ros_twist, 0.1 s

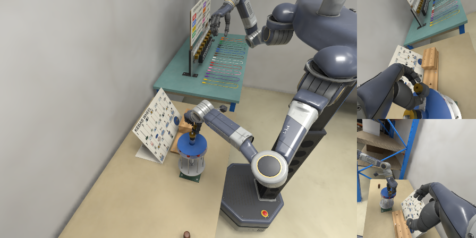R 331 -291 1371, 0 42 -91, 79 55 26, 56, tips 15 11 124, 24 82 125, 7 82 126, -10 40 66, -21 39 60. L 450 64 1053, -1 0 -100, -32 95 1, 30, tips 15 -24 124, 24 -69 125, 6 -70 126, -10 -41 64, -22 -39 58. Base. Camera 474 711 1753, 7 -71 -71, -100 -6 -4

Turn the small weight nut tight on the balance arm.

right_twist: {linear: {x: 0.000, y: 0.000, z: 0.000}, angular: {x: 0.00, y: 0.00, z: 0.00}}
right_gripper: {position: 0.056}
right_thumb: {thumb_x: 0.000, thumb_y: 0.000, thumb_z: 0.000}
right_index: {index_x: 0.000, index_y: 0.000, index_z: 0.000}
right_middle: {middle_x: 0.000, middle_y: 0.000, middle_z: 0.000}
right_ring: {ring_x: 0.000, ring_y: 0.000, ring_z: 0.000}
right_little: {little_x: 0.000, little_y: 0.000, little_z: 0.000}
left_twist: {linear: {x: -0.005, y: -0.004, z: -0.001}, angular: {x: -0.04, y: 0.00, z: 1.70}}
left_gripper: {position: 0.030}
left_thumb: {thumb_x: 0.000, thumb_y: 0.000, thumb_z: 0.000}
left_index: {index_x: 0.000, index_y: 0.000, index_z: 0.000}
left_middle: {middle_x: 0.000, middle_y: 0.000, middle_z: 0.000}
left_ring: {ring_x: 0.000, ring_y: -0.001, ring_z: 0.020}
left_little: {little_x: 0.010, little_y: 0.007, little_z: 0.016}
cmd_vel: {linear: {x: 0.000, y: 0.000}, angular: {z: 0.00}}
